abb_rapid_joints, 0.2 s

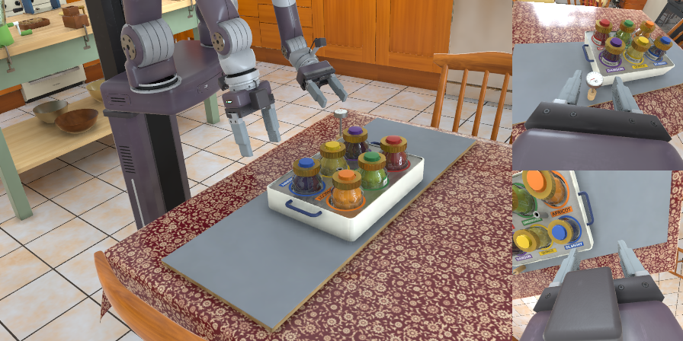R joints 24 8 30 110 1 18 -1, 401 -339 203, 21 -9 -97, -40 -92 -1, 72. L joints -1 0 84 87 -44 -56 -173, 451 54 154, 67 -59 -45, -66 -75 0, 56. Torso joints 711. Base. Camera 796 -1200 660, -38 79 -48, 92 38 -10
T_ROB_R: MoveAbsJ [23.9,8.2,30.5,109.7,1.0,18.1,-1.0], vmax, fine, tool0;
T_ROB_R: g_MoveTo 72.1;
T_ROB_L: MoveAbsJ [-0.9,-0.2,83.6,86.9,-44.0,-56.0,-172.8], vmax, fine, tool0;
T_ROB_L: g_MoveTo 55.9;
Set_torso [711.3];
Set_base [0.0,0.0,0.0];

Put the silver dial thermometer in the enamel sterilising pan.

T_ROB_L: MoveAbsJ [-2.5,5.5,84.1,81.0,-42.3,-55.9,-173.4], vmax, fine, tool0;
Set_base [0.0,-0.1,0.0];
